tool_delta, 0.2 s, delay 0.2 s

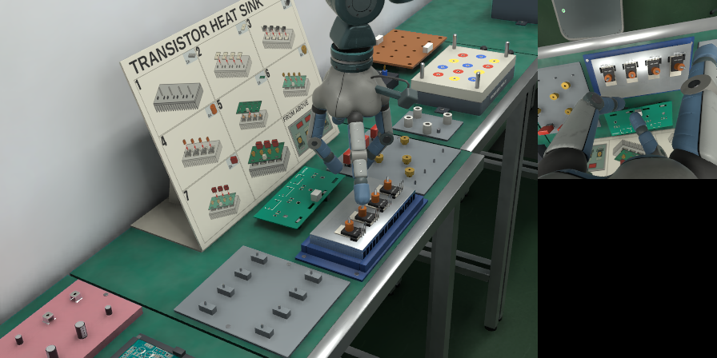R 86 573 990, -3 100 0, -100 -3 -5, 18, tips 0 -19 157, 124 0 138, 0 19 158, -124 0 138. Camera 659, -3 51 86, 100 6 0

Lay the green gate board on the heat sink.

R490546523496497557499t500500500i500500500m500499500r500500500
